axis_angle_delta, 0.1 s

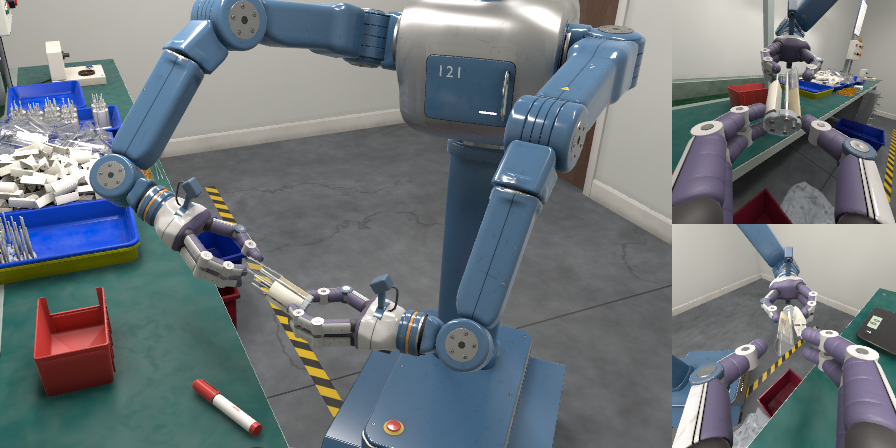R 610 -224 153, 0 91 -42, 100 0 0, 38, tips 0 -27 145, 12 27 146, -12 28 146. L 621 -118 111, 0 -100 0, -100 0 0, 35, tips 0 26 145, 12 -27 147, -12 -25 147. Camera 1336 231 668, -81 -34 -47, -39 92 0

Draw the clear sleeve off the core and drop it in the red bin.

right position: 0.0 -0.1 -0.1; rotation: -0.85 0.52 -0.05 0.1; gripper: 3.8; thumb: 0.0 -0.1 0.0; index: 0.0 0.0 0.0; middle: 0.0 -0.1 0.0
left position: 0.0 0.0 0.0; rotation: -0.81 0.25 -0.53 0.1; gripper: 2.0; thumb: 0.0 -0.7 -0.2; index: 0.0 0.6 -0.1; middle: 0.0 0.5 -0.1
